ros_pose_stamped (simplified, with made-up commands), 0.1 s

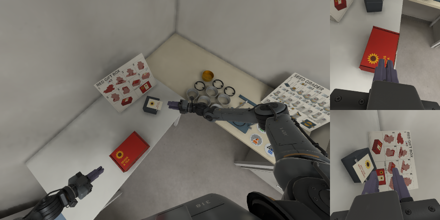R 527 -151 208, 51 81 -27, 24 17 96, 30. L 256 316 286, 39 -60 -70, -82 -57 3, 4. Base. Camera 213 -17 986, 35 -11 -93, -30 -95 0
right_pose: {position: {x: 0.5268, y: -0.1512, z: 0.2077}, orientation: {x: 0.263, y: 0.753, z: 0.588, w: 0.136}}
right_gripper: {position: 0.0304}
left_pose: {position: {x: 0.2558, y: 0.3158, z: 0.2864}, orientation: {x: 0.818, y: -0.423, z: 0.339, w: 0.194}}
left_gripper: {position: 0.0045}
base: {forward: 0.0000, left: 0.0000, turn_left: 0.000}

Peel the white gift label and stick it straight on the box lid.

right_pose: {position: {x: 0.5552, y: -0.1572, z: 0.2137}, orientation: {x: 0.220, y: 0.737, z: 0.614, w: 0.175}}
left_pose: {position: {x: 0.2420, y: 0.3236, z: 0.3016}, orientation: {x: 0.802, y: -0.459, z: 0.329, w: 0.195}}
left_gripper: {position: 0.0072}
